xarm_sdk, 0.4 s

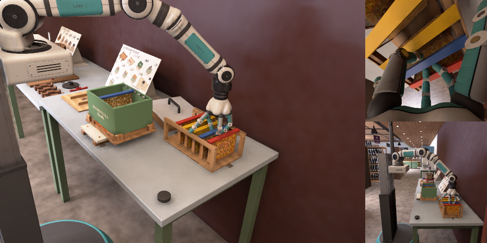R 652 -337 130, 0 0 -100, -1 -100 0, 30, tips 0 -23 146, 113 -37 129, 14 18 147, -14 19 147, -112 -36 129. Base. Camera -189 -1037 718, 60 65 -46, 75 -65 6
arm.set_servo_cartesian([652.1, -336.5, 129.5, 180.0, 0.0, -0.3])
arm.set_gripper_position(164)
arm.move_thumb(0.0, -23.4, 146.3)
arm.move_index(113.1, -36.5, 128.9)
arm.move_middle(13.6, 18.3, 146.6)
arm.move_ring(-13.8, 19.0, 147.1)
arm.move_little(-112.4, -36.3, 129.5)
base.move(0.0, 0.0, 0.0)

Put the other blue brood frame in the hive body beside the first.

arm.set_servo_cartesian([651.9, -336.4, 129.6, 180.0, 0.0, -0.3])
arm.set_gripper_position(103)
arm.move_thumb(0.0, -18.3, 146.3)
arm.move_index(113.0, -36.5, 129.0)
arm.move_middle(10.6, 14.3, 146.6)
arm.move_ring(-9.9, 14.0, 146.1)
arm.move_little(-112.7, -36.4, 129.2)
base.move(0.0, 0.1, 0.0)
